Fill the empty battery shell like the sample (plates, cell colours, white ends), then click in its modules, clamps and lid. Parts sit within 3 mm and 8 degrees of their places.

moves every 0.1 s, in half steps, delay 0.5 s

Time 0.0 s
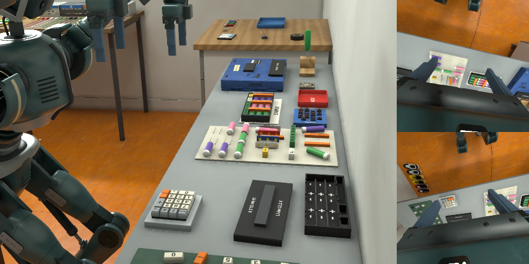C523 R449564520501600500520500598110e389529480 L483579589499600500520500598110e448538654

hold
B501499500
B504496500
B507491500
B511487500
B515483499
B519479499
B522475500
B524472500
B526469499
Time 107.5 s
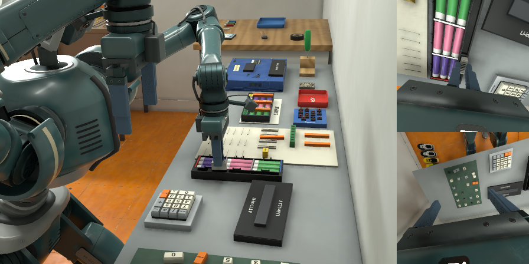C523 R476564419501600500521500598110e419540382 L507633514508600498480500402013e501561588

L496504501
hold
L498504498501500508500
L498508498502500514500
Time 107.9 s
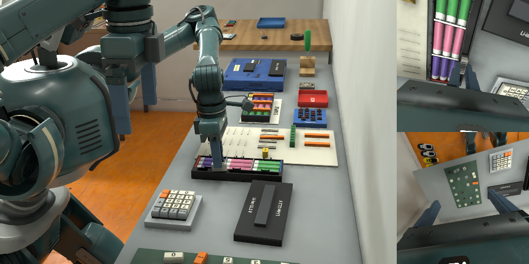C523 R476564419501600500521500598110e419540382 L507634514508600498480499402013e501561589

L500514498502500514500
L500516500503500510500
L500512500
hold
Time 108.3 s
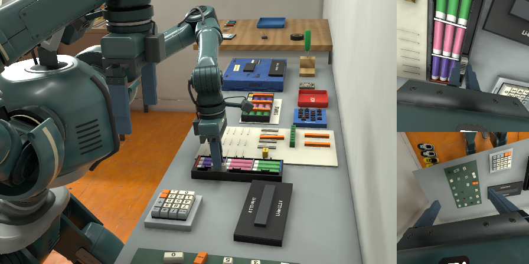C523 R476564419501600500521500598110e419540382 L507634514508600498480500402013e501561588

hold
L500502500500500500510
L500502500500500500507
hold
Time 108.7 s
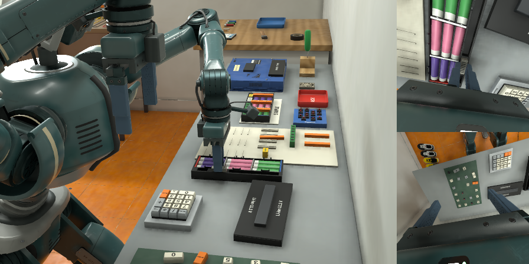C523 R476564419501600500521500598110e419540382 L507637514499600500480500402013e503564587

hold
L500500500
L500496500
L500492500500500500480
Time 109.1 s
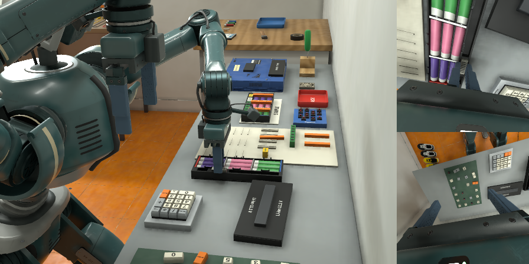C523 R476564419501600500521500598110e419540382 L507637514499600500480500402017e503564587

hold
hold
hold
L502502500
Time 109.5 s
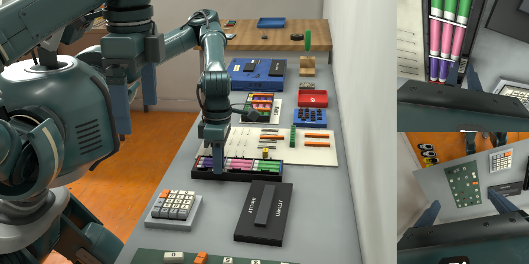C523 R476564419501600500521500598110e419540382 L507637514499600500480500402020e503564587

L502510500
L502520502
L500526502
L500534502
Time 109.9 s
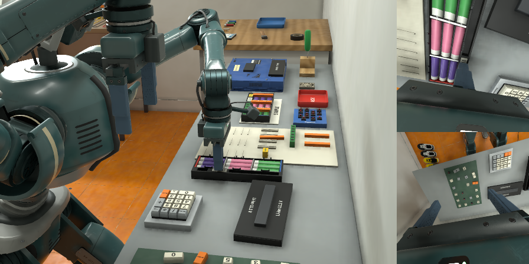C523 R476564419501600500521500598110e419540382 L507636514499600500480500402000e503563587

L500534502
L500534502
hold
hold
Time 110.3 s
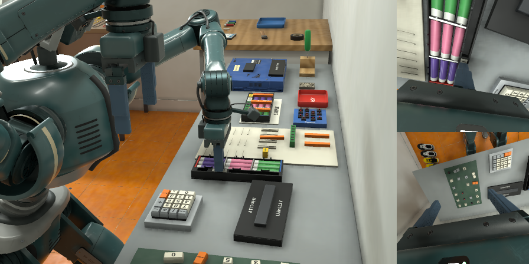C523 R476564419501600500521500598110e419540382 L508637514500600500480500402000e503564587

L500518502
L503500504500500500534
L509480509500500500500e491488509
L521462517e484482518
L550468537
L577486558
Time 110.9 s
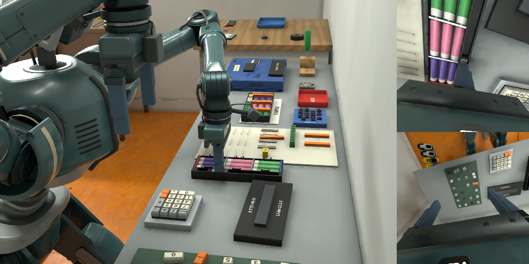C523 R475564419501600500521500598110e419540382 L507637514500600500480500402000e503564587

L593498572
L595500574
L586500567
L575502558
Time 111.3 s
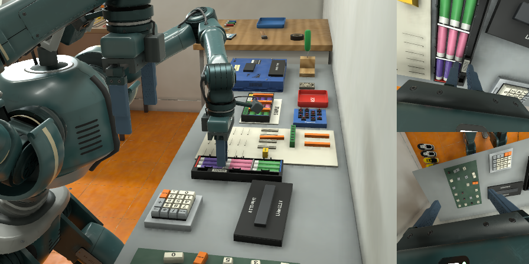C523 R476564419501600500521500598110e419540382 L511632517500600500480500402024e501562589

L554504543e497504506
L536508527
L518506512
hold
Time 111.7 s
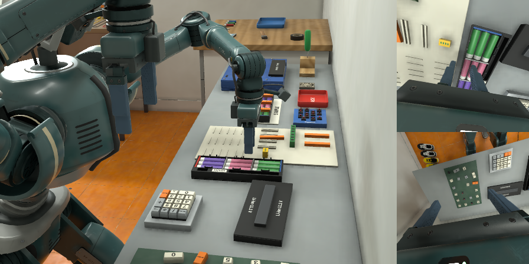C523 R476564419501600500521500598110e419540382 L532632533499600500480500402034e497567599

hold
hold
hold
L500508500
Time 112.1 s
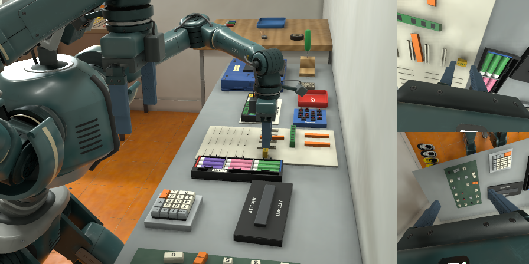C523 R476564419501600500521500598110e419540382 L540633540499600500480500402034e496568600

L500518500
L500524500
L500522500
L500516500
L500510500500500500466
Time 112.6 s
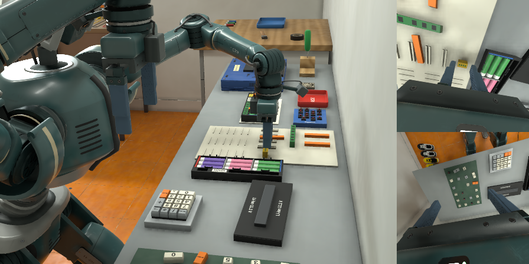C523 R476564419501600500521500598110e419540382 L540633540500600500480500402034e496568600

L500506500
hold
hold
L500496500
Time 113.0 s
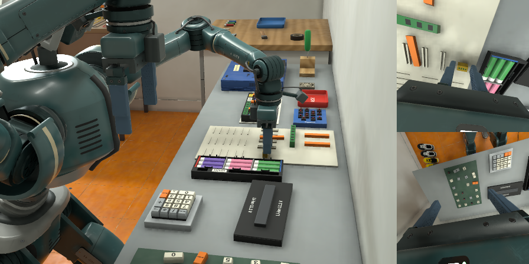C523 R476564419501600500521500598110e419540382 L540637540499600500480500402034e497570600

L498478500
L495458497500504500500
L476456485500524500500
L454466472500548500500
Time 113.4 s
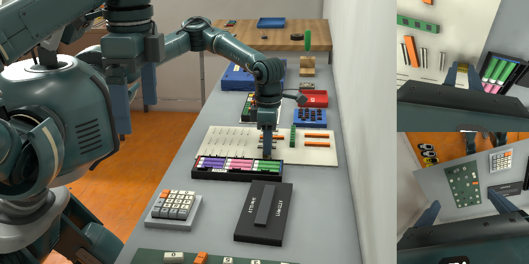C523 R476564419501600500521500598110e419540382 L540638540499600500480500402024e497570600

L439482466500564500500e496486499
L432492461500570500500
L430500459500572500500
L430502459500572500500
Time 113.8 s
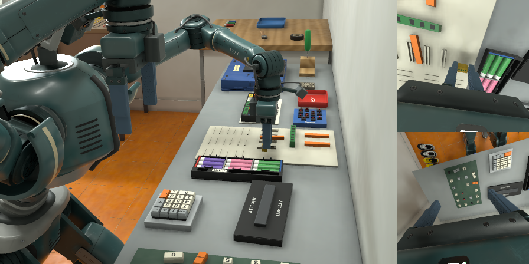C523 R476564419501600500521500598110e419540382 L540633539500600500477500403024e496569600

L430502461500574502500
L430500461500572502500
L432500461500572502500e513490476
L432500461500570500500e514488472
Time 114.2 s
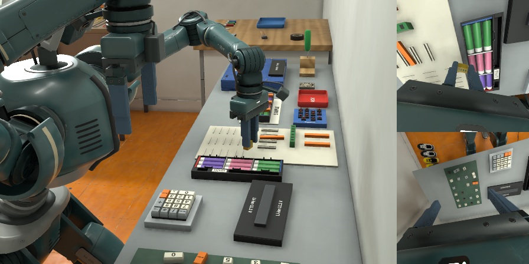C523 R476564419501600500521500598110e419540382 L524629531500600500430500429024e496566600

L438500464500564500500e514490472
L449504471498552502500e514498472
L465510479498538502500e511500478
L478516487500524502500
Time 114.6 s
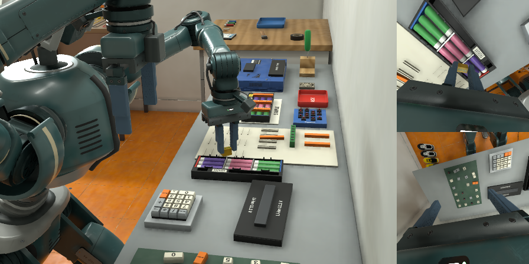C523 R476564419501600500521500598110e419540382 L511629523500600500405500469024e498566597

L489514495
L496506499500502500500
hold
hold
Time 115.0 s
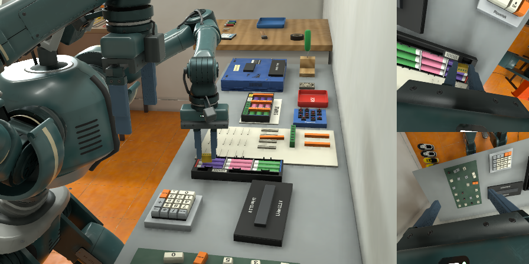C523 R476564419501600500521500598110e419540382 L499630516499600500401499513024e501564591

L500504500498500484500
L500510498496500472500
L500510498495500478500
L500508498
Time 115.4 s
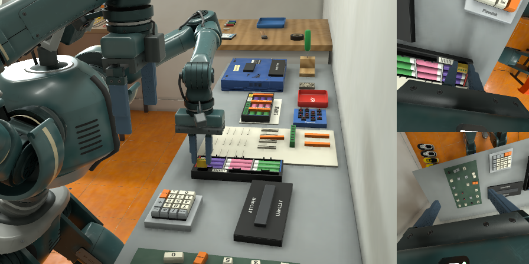C523 R476564419501600500521500598110e419540382 L497632515499600500402499520024e502564589

L501506504
L501504508
hold
L500504502
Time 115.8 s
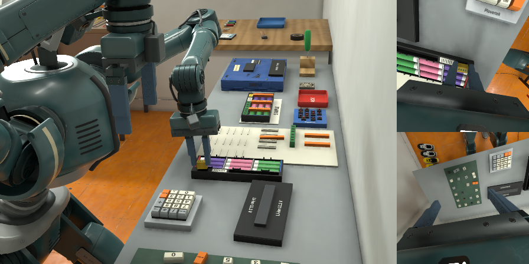C523 R476564419501600500521500598110e419540382 L497633515511599499403511520024e502563588

L498504500
L496502501502500502500
L498504498504500512500
L500508498505500520500
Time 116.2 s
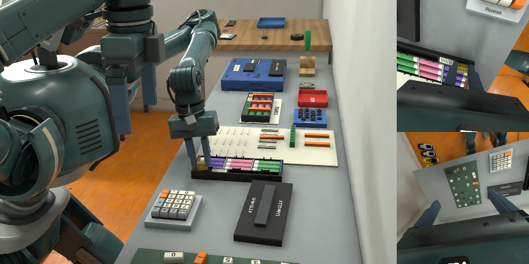C523 R476564419501600500521500598110e419540382 L497634515513599497403513520024e502564589

L500514498504500518500
L502516500502500512500
L502510500501500508500
hold
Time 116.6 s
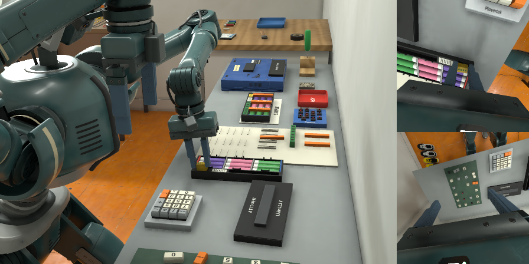C523 R476564419501600500521500598110e419540382 L497634515512599498403512520024e502564589

hold
hold
L500500500500500500510
L500500500500500500507
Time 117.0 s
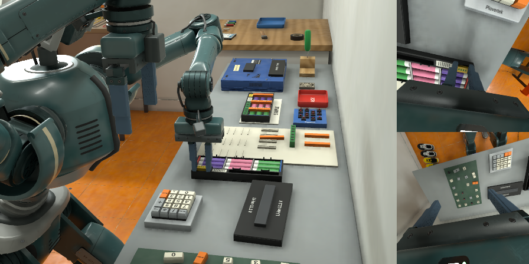C523 R476564419501600500521500598110e419540382 L497637515500600501402500520024e503567588

hold
hold
L500498500
L500494500
L500492500500500500469
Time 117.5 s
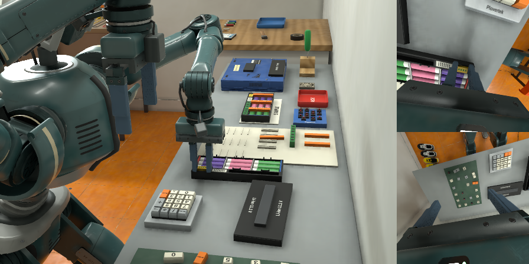C523 R476564419501600500521500598110e419540382 L497637515499600501402499520024e504567588

hold
hold
hold
hold
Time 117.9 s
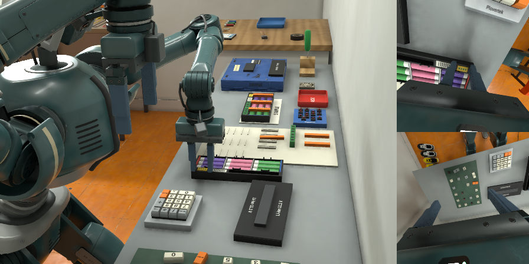C523 R476564419501600500521500598110e419540382 L497637515499600501402499520031e504567588

hold
L500506500
L500516500
L500522500
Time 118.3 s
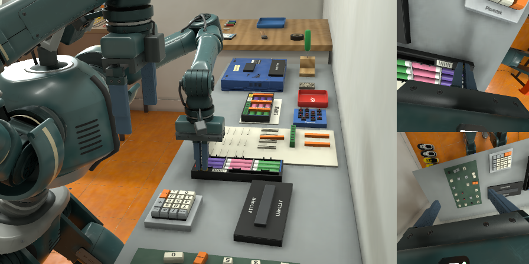C523 R476564419501600500521500598110e419540382 L497636515499600501402499520000e503567588

L500528500
L500534502
hold
hold
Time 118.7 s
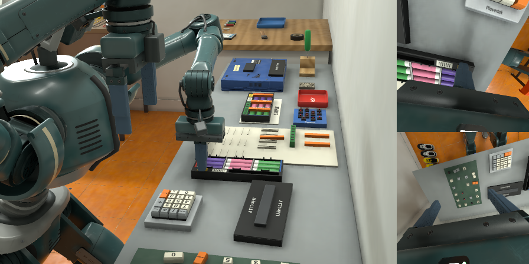C523 R476564419501600500521500598110e419540382 L497637515499600501402499520000e503567588

hold
hold
L500516502
L502500502500500502523e498494498
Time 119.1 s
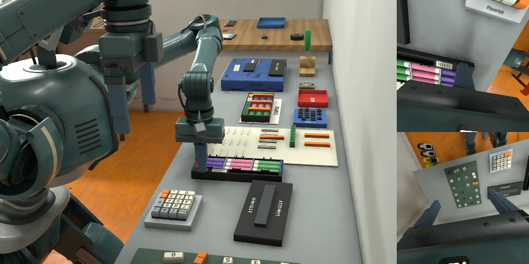C523 R475564419501600500521500598110e419540382 L497637515500600501402500520000e504567588

L509478509e489484510
L521462519
L550468539
L579488560
L593498574
L598500577
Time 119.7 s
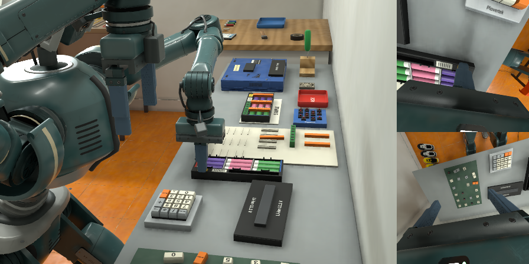C523 R476565419500600500521500598110e419540382 L497637515499600501402499520003e503567588

L598500577
L597500575e481508525
L598500577
L597500575
